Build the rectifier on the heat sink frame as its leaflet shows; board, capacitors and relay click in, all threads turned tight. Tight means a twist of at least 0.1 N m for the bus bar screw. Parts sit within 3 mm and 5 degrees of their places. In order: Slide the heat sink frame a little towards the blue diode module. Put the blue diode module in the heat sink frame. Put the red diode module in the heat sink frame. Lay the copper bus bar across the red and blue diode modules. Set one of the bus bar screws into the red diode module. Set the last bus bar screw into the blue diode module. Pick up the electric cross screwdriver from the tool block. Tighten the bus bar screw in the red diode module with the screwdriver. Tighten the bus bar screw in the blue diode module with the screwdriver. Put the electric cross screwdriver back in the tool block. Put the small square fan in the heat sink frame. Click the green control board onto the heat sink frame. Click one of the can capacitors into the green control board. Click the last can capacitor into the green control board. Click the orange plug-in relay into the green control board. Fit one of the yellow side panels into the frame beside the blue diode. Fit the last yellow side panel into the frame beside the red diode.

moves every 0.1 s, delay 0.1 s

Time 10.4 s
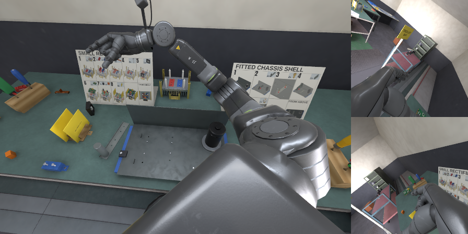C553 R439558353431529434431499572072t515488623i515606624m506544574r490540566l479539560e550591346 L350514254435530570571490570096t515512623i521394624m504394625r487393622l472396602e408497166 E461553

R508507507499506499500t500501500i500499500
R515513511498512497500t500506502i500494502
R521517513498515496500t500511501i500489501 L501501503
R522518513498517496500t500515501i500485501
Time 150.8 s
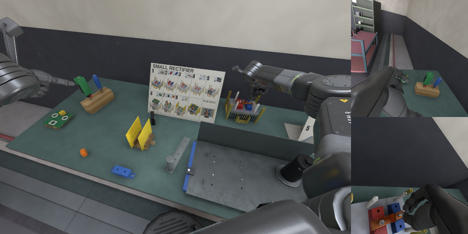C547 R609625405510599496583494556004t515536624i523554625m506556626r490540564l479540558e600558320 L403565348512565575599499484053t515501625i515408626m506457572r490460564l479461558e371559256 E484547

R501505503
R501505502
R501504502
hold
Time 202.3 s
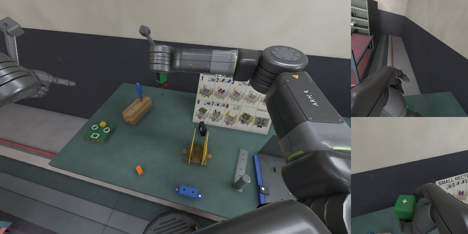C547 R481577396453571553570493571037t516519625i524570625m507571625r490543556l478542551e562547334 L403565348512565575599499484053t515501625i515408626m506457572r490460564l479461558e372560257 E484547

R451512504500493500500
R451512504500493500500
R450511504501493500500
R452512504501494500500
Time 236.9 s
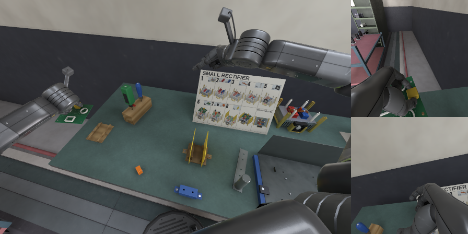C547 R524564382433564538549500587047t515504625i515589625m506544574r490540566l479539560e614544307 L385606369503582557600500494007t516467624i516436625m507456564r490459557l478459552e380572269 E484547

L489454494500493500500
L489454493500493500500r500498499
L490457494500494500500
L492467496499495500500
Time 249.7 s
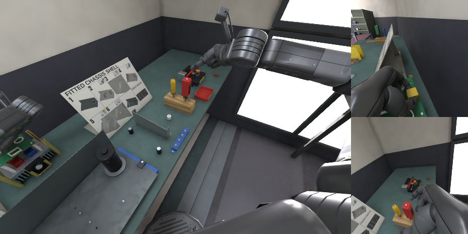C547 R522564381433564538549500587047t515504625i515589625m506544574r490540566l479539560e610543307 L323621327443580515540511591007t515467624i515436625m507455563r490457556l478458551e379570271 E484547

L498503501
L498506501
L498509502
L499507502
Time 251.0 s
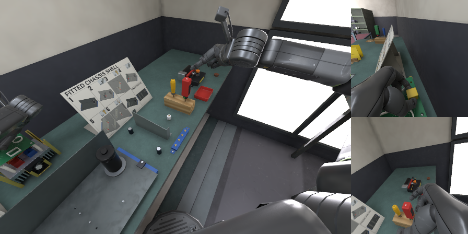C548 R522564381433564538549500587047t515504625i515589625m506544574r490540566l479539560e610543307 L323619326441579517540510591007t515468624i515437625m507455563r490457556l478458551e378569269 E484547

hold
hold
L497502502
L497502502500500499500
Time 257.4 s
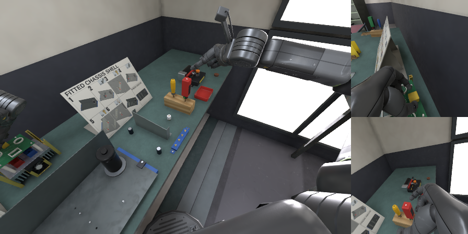C548 R522564381433564538549500587047t515504625i515589625m506544574r490540566l479539560e610543307 L324616326455585527546496589016t515475624i515432625m507457570r490459562l479461556e373566263 E484547

L508502499503511492500m500500502r500500502
L508502499503512492500m500500502
L508502499504512492500m500500502r500500502l501500501
L509502500504512491500r500501501
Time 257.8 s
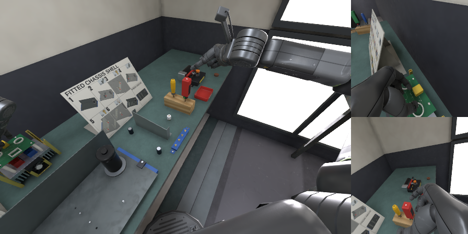C547 R522564381433564538549500587047t515504625i515589625m506544574r490540566l479539560e610543307 L329616325470588538559486579015t515475624i515432625m507457573r490459565l478461558e368564253 E484547

L507503500503511492500r500501501
L506503500502509493500
L503505500502506495500
L500510501
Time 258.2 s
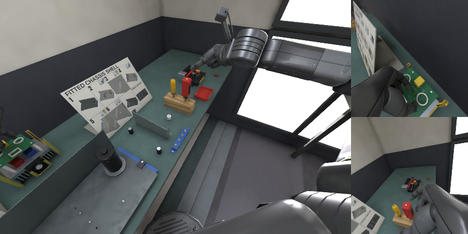C547 R522564381433564538549500587047t515504625i515589625m506544574r490540566l479539560e610543307 L333616325486588545568476569015t515475624i515432625m507457574r490460566l479461559e365563245 E484547

L499514501
L499515502
L498514501
L498513501
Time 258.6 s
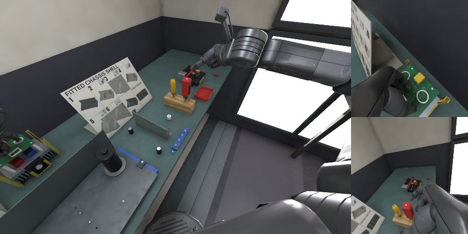C547 R522564381433564538549500587047t515504625i515589625m506544574r490540566l479539560e610543307 L334621325487588546569474568015t515475624i515432625m507457574r490460566l479461559e365565245 E484547

L498512501
L499514502i499498501
L499517503
L500519503i498495502
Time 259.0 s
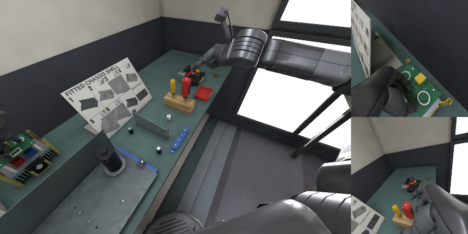C547 R521564381433564538549500587047t515504625i515589625m506544574r490540566l479539560e609543308 L332623325486588546569475568013t515475624i516436624m507457574r490460566l479461559e364566245 E484547

L501520504499501498500i498492502
Li497490503
Li497488503
Li497486504
Li496485504
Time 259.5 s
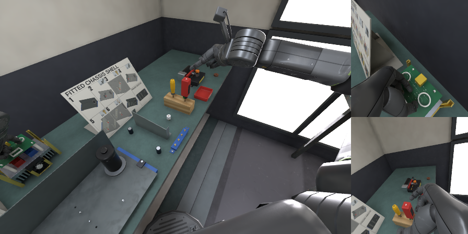C547 R521564382433564538549500587047t515504625i515589625m506544574r490540566l479539560e608543309 L331624325485588546569476569012t515475624i516439623m507457574r490460566l479461559e364566246 E484547

L502513506i496483504
L502503505i496482504
L501496504i496483503
L499492502i497486501
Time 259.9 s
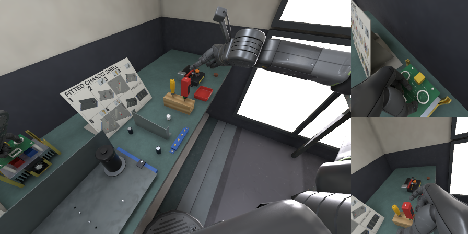C547 R521564382433564538549500587047t515504625i515589625m506544574r490540566l479539560e608543308 L333622325487588545569475568016t515475624i514431626m507457574r490460566l479461559e364566246 E484547

L498489500m499499501
L499487500i501504499
L498490501500498501500i502510498
L494497502499495504500i502511498
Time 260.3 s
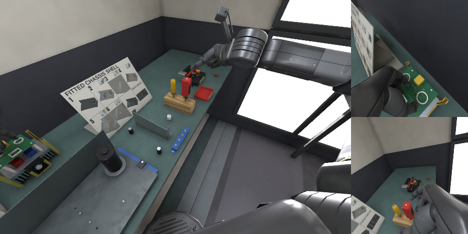C547 R522564381433564538549500587047t515504625i515589625m506544574r490540566l479539560e610543307 L334617325487588546569475568021t514475624i514423627m506456574r490460566l479461559e365564244 E484547

L490502503497491507500i501507499
L488503503497489508500
L489502504497489509500
L489502503497489509500
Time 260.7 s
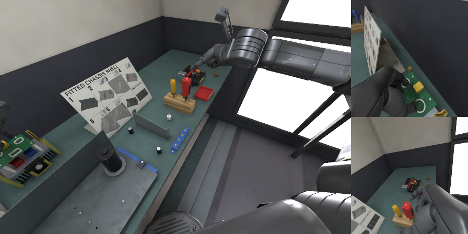C548 R522564381433564538549500587047t515504625i515589625m506544574r490540566l479539560e610543307 L329616325472588540561484578016t515475624i515431625m506456574r490460566l479461559e366564250 E484547

L489503503497489509500
L488503503497489509500
L489503503497490508500
L491503503497491507500
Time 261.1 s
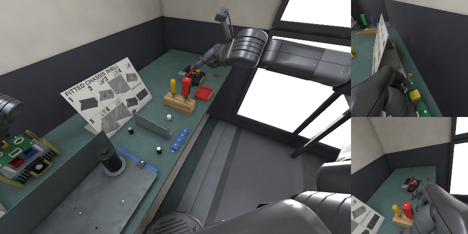C547 R522564381433564538549500587047t515504625i515589625m506544574r490540566l479539560e610543307 L324616326455584530549495587016t515475624i515431625m506456574r490460566l479461559e370566258 E484547

L493507502498494505500
L496513502499497502500
L497517501
L498517502
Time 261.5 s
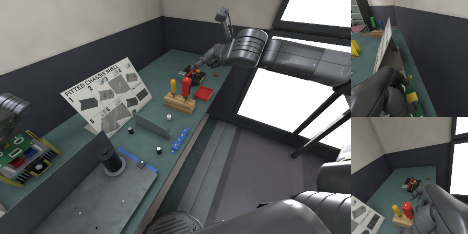C547 R522564381433564538549500587047t515504625i515589625m506544574r490540566l479539560e610543307 L322619326448582524542500591016t515475624i515431625m506456574r490460566l479461559e374568264 E484547

L498514502
hold
hold
hold
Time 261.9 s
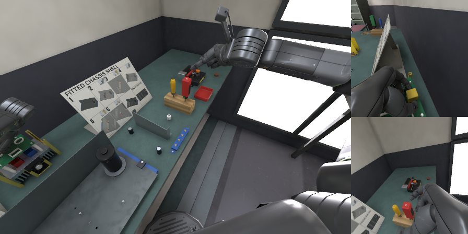C548 R522564381433564538549500587047t515504625i515589625m506544574r490540566l479539560e610543307 L322623326448582524542500591016t515475624i515431625m506456574r490460566l479461559e375570265 E484547

Lt501496500i500505500
hold
Lt500496500i500505500
Lt500496500i500505500
Lt500496500i500506500
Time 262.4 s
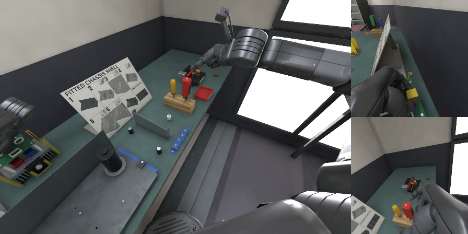C547 R522564381433564538549500587047t515504625i515589625m506544574r490540566l479539560e610543307 L322623326448582524542500591010t515471624i515436626m506456575r490460566l479461559e375570265 E484547

Lt500499500i500503499
Lt500497499i500505498m500500497r500500498l500500499
Li501504498r500500497l500500498
Lm500500497l500500497
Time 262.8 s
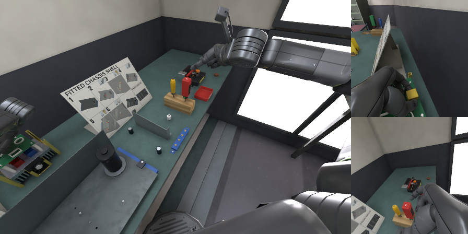C547 R522564381433564538549500587047t515504625i515589625m506544574r490540566l479539560e610543307 L322623326448582524542500591010t515471624i515438625m506456573r490460565l479461559e375570265 E484547

L499501502m500500497r500500497
L499500502m500500497r500499498l500499498
L498499502r500499498
hold
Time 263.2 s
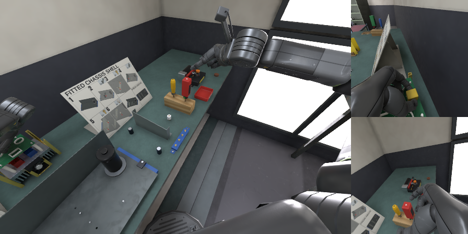C548 R522564381433564538549500587047t515504625i515589625m506544574r490540566l479539560e610543307 L322622326448582524542500591010t515471624i516437625m506456570r490459562l478460556e375570265 E484547

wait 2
Lt501498500i500502500
L499502501t499500500i500501500
Lt500501500i500499500
L498502501t500502500i500498500
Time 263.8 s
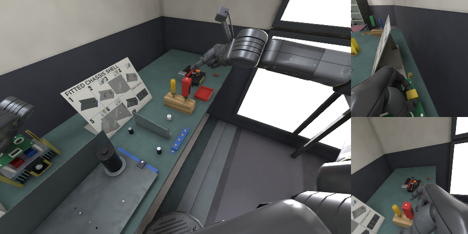C548 R522564381433564538549500587047t515504625i515589625m506544574r490540566l479539560e610543307 L322622326448582524542500591010t514471624i515436626m506456569r490459561l478460555e375569265 E484547

L498502502t500503500
L498502502t500503500i500497500
Lt501508500i500491500m500500502r500500502l500500502
L498500501t501508500i500490500l501501502
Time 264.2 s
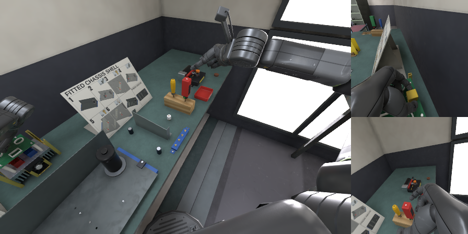C547 R522564381433564538549500587047t515504625i515589625m506544574r490540566l479539560e610543307 L322622326448582524542500591015t514475624i516433626m506456569r490459561l478460555e375569265 E484547

L498486501m500500502l501501503
L501472502500501500500i499497500m500500502r500500502
L510465502500504499500m500501503l500500502
L520466502499507499500r500500502
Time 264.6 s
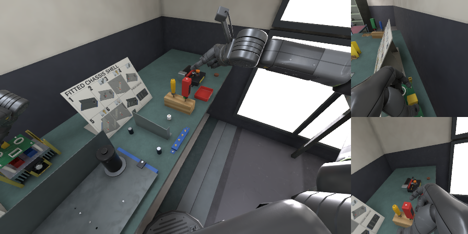C548 R522564381433564538549500587047t515504625i515589625m506544574r490540566l479539560e610543307 L324613326448582525544500590026t515482624i515424626m506456572r490459564l479461558e373566263 E484547

L533476502498511500500m500500502e489481482
L544490502498514500500r500501501e491484485
L549499502498516499500r500501501e493484488
L551503502498517499500e496489493
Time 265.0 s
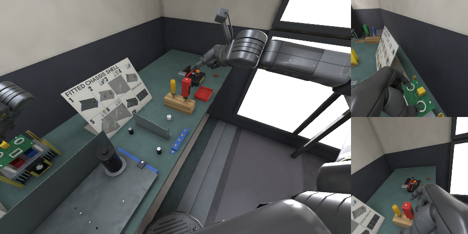C547 R522565381433564538549500587047t515504625i515589625m506544574r490540566l479539560e610544307 L340604327454583532559502581027t515482624i515424626m506457574r490460565l479461559e369560257 E484547

L552504503498517499500e498489497
Re505503495 L552505503498517498500e501486502
L551505503497517498500e504483507
L551504503497517499500e505481509
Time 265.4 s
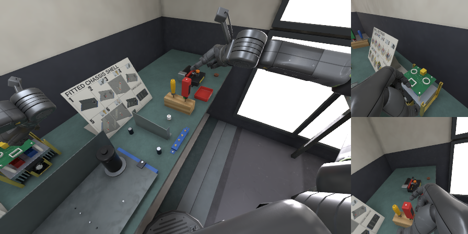C547 R522564381433564538549500587047t515504625i515589625m506544574r490540566l479539560e610544307 L364604327464584540578503563027t515482624i515424626m506456574r490460566l479461559e368555256 E484547

L551503503498516499500e508480513
L551504503498516499500e511480517
L551503503498517499500e512484518
L550503503498517498500e515488520
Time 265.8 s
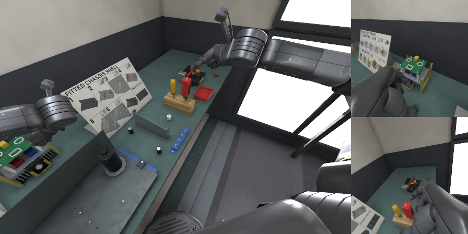C547 R522564381433564538549500587047t515504625i515589625m506544574r490540566l479539560e610544307 L387605329475585546591504542027t515482624i515424626m506456574r490460566l479461559e372547262 E484547

L551504503497517498500e518486523
L550502504498517499500e521486525
L551503504498517499500
L551504503498517499500
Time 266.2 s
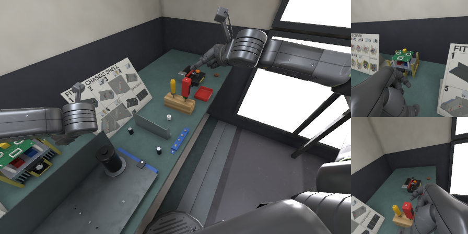C547 R522564381433564538549500587047t515504625i515589625m506544574r490540566l479539560e609544307 L410606330488587548598504517027t515482624i515424626m506456574r490460566l479461559e378541271 E484547

L551503503498516499500
L551502503498517499500
L550503504498517499500
L551503504498517499500
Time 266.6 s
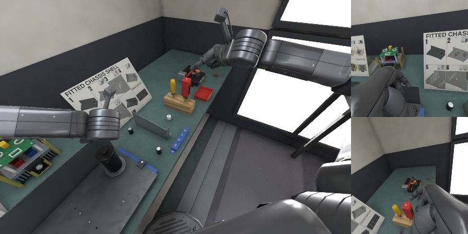C547 R521564381433564538549500587047t515504625i515589625m506544574r490540566l479539560e609544307 L434606330501589546600503492027t515482624i515424626m506456574r490460566l479461559e388541281 E484547

L551503504498517499500
L551503504498517499500
L550506504498517498500
L547511504498516499500
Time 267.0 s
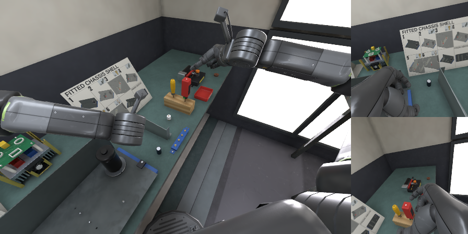C547 R521564381433564538549500587047t515504625i515589625m506544574r490540566l479539560e609544308 L457607332513590542594502467027t515482624i515424626m506456574r490460566l479461559e400541290 E484547

L540521504499513499500e535507518
L532531504499510499500e530519516
L520538504499507499500e523529512
L509542504
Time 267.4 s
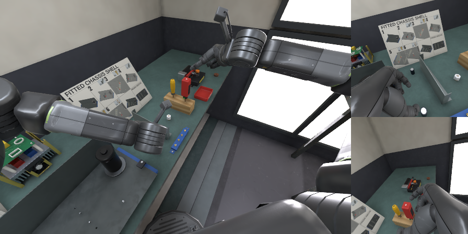C547 R521564381433564538549500587047t515504625i515589625m506544574r490540566l479539560e609544308 L474617333521591537587500450027t515482624i515424626m506456574r490460566l479461559e411546297 E484547

L503544503
L501543502
L500538502
L499531502500501500500
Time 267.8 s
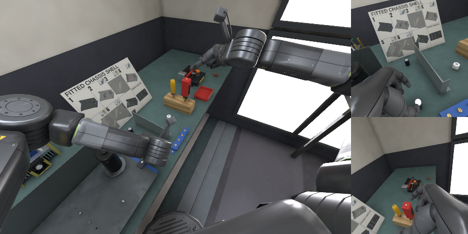C547 R521564381433564538549500587047t515504625i515589625m506544574r490540566l479539560e609544308 L476635334522591536586500449027t515482624i515424626m506456574r490460566l479461559e416558299 E484547

L499519502
hold
hold
hold
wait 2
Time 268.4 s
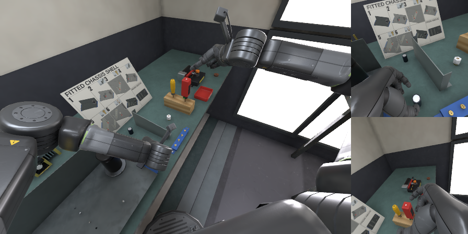C547 R521564381433564538549500587047t515504625i515589625m506544574r490540566l479539560e609544308 L477641334522591536586500448027t515482624i515424626m506456574r490460566l479461559e418564299 E484547

L499500499
hold
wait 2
L499510503
L500518505500499500500
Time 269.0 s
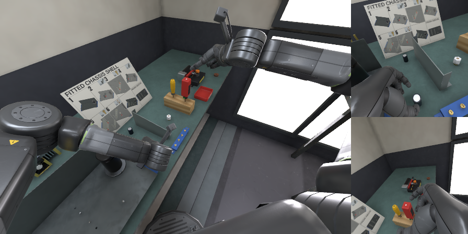C547 R521564381433564538549500587047t515504625i515589625m506544574r490540566l479539560e609544308 L477641334522591536586500448027t515482624i515424626m506456574r490460566l479461559e418563299 E484547

L501520505
L501519504
L501516504
L500513503
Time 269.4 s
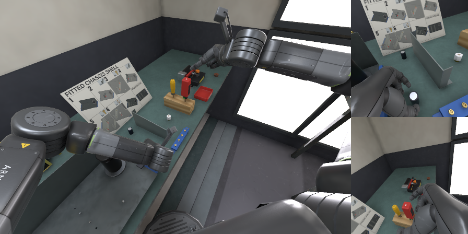C547 R521564381433564538549500587047t515504625i515589625m506544574r490540566l479539560e609544308 L477648336521591536586500449027t515482624i515424626m506456574r490460566l479461559e420568299 E484547

L499508502
hold
hold
hold
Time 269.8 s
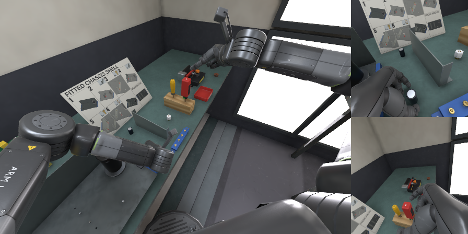C547 R521564381433564538549500587047t515504625i515589625m506544574r490540566l479539560e609544308 L478651336521591536586500449027t515482624i515424626m506456574r490460566l479461559e421570299 E484547

Lt500495500i500507500
hold
Lt500495500i500507500
Lt500496500i500507500
Lt500496500i500507500
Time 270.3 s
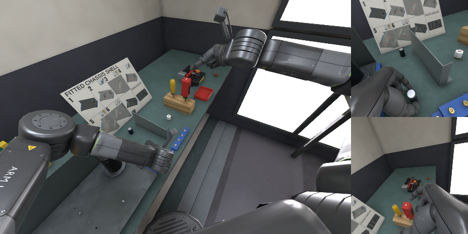C547 R521564381433564538549500587047t515504625i515589625m506544574r490540566l479539560e609544308 L478651336521591536586500449018t515477624i515431626m506456574r490460566l479461559e421570299 E484547

Lt500496500i501507500
Lt500495500i501508500
Lt500499500i500504499
Lt500492498i501510497m500500499r500500499
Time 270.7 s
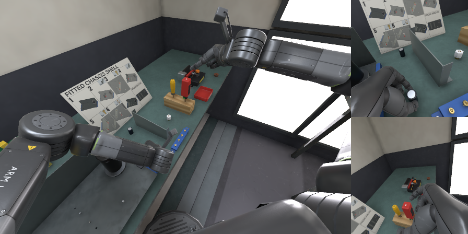C547 R521564381433564538549500587047t515504625i515589625m506544574r490540566l479539560e609544308 L478651336521591536586500449012t515474625i516438627m506456574r490460566l479461559e421570299 E484547

Lt501484495i502516493m500500497r500500497l500500497
Lt502478493i504520492l501500497
Lm500500497r500500497
L499493501t502478494m500500497r500500497l501499498
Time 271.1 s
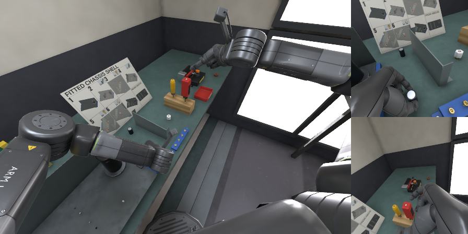C547 R521564381433564538549500587047t515504625i515589625m506544574r490540566l479539560e609544308 L478651336521591536586500449010t515473624i517440625m506456572r490460563l479461557e421570299 E484547

L499479501m500500497l500500498
L499467501m500500497r500500497l500500498
L499461501i501520492m500500497r500500497l500500498
L498458501
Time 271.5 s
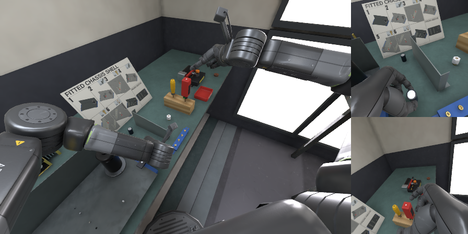C547 R521564381433564538549500587047t515504625i515589625m506544574r490540566l479539560e609544308 L478641336521591537586500449010t514473624i518439626m506456568r491460560l479461554e420565300 E484547

L499458501t504479494m500500497r500499498l500499498
L498458501
L498458501m500500497r499499498
L493459500500499500500
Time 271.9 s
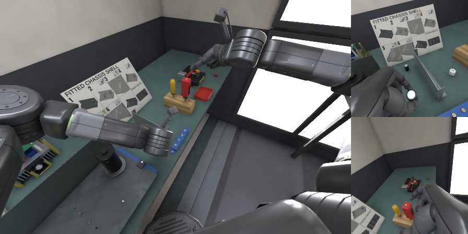C547 R521564381433564538549500587047t515504625i515589625m506544574r490540566l479539560e609544308 L478621336521591536586500449011t516473624i516440625m506456565r491459558l479460552e416553299 E484547

L485460499500497500500i503519493m500499498r499499499l500499499
L475466498500495500500
L463475496500492500500
L454485495500490500500t503479493r500498499
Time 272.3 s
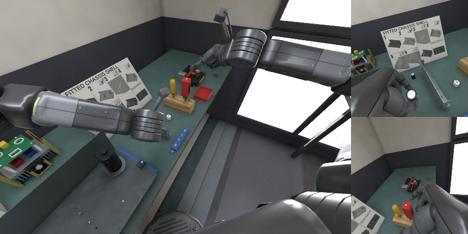C547 R521564381433564538549500587047t515504625i515589625m506544574r490540566l479539560e609544308 L470605335519591538589500454011t516473624i516439626m506455563r490459556l478459551e409542295 E484547

L450494495500490500500
L448499494499489500500
L448501494499489500500
L448501494500489500500
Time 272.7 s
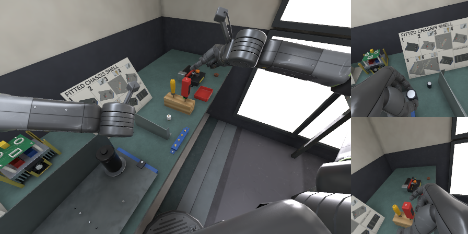C547 R521564381433564538549500587047t515504625i515589625m506544574r490540566l479539560e609544308 L448601332513591540595500469011t517472624i516439626m506455563r490457556l478458551e395539286 E484547

L448501494500489500500
L448501494500489500500
L448501494500488500500
L448500494500488500500
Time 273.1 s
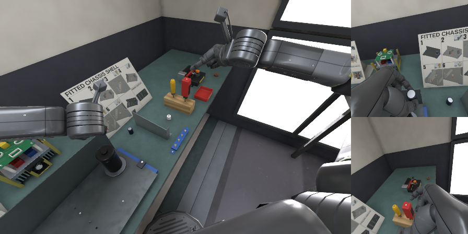C547 R521564381433564538549500587047t515504625i515589625m506544574r490540566l479539560e609544308 L426601329507591542599500485010t517472624i516439626m506455563r490457556l478458551e381540273 E484547

L448501494500489501500
L448501494500489500500e484499472
L448501495500489500500e486497472
L448500495500489500500
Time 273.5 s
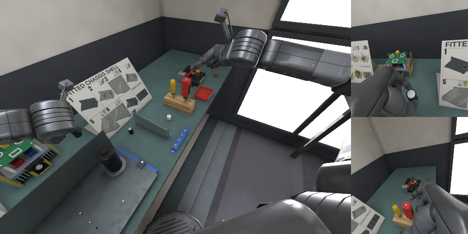C547 R522564381433564538549500587047t515504625i515589625m506544574r490540566l479539560e609544307 L403601326500590543600500502010t517472624i516439626m506455563r490457556l478458551e371541259 E484547

L448501494500489500500
L447500494500489500500
L448501494500489501500t501480494i503521492
L448501494500489501500
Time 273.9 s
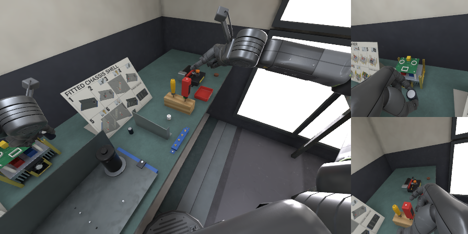C547 R522564381433564538549500587047t515504625i515589625m506544574r490540566l479539560e609544307 L381600323493590542598500518010t517472624i516439626m506455563r490457556l478458551e366543246 E484547

L448501495500489500500
L448501495500488500500
L448501494500488500500e497499486
L448501494500489500500
